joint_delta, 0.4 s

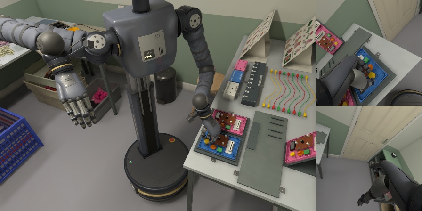R joints 53 124 -32 139 104 -58 31, 330 -370 1266, 0 0 -100, 100 0 0, 96, tips 15 -12 123, 21 106 124, 4 106 125, -13 107 122, -28 104 102. L joints 6 21 -43 111 -5 -87 65, 407 107 847, -14 -9 -99, -94 -31 16, 9, tips 15 -30 124, 15 -64 126, 7 -44 70, -10 -41 61, -22 -40 56. Torso joints 825. Base. Camera 900 -399 1740, -65 33 -68, 51 86 -7

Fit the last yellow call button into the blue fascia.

L496499496482496522501491t500495499i501504499m500500500r500500500l501500501 B500500500
